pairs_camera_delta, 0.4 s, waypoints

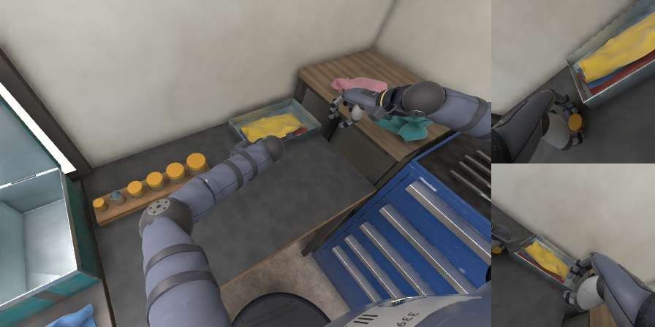R 276 -132 692, -18 44 88, -48 -82 31, 23, tips 15 28 125, 24 66 126, 6 65 125, -10 40 66, -21 39 60. L 1 3 814, -8 60 80, 58 68 -45, 33, tips 15 -22 124, 24 -70 125, 6 -71 125, -10 -40 66, -22 -39 60. Base. Camera 665, 8 -60 -80

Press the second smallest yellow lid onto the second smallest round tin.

R: position x=+0 y=+0 z=+0 grip=+1 thumb thumb_x=+0 thumb_y=-1 thumb_z=+0 index index_x=+0 index_y=+0 index_z=+0 middle middle_x=+0 middle_y=+0 middle_z=+0 ring ring_x=+0 ring_y=+0 ring_z=+0 little little_x=+0 little_y=+0 little_z=+0 | L: grip=-3 thumb thumb_x=+0 thumb_y=+0 thumb_z=+0 index index_x=+0 index_y=+0 index_z=+0 middle middle_x=+0 middle_y=+6 middle_z=+0 little little_x=+0 little_y=+0 little_z=+0 | base forward=+0 left=+0 turn_left=+0.0
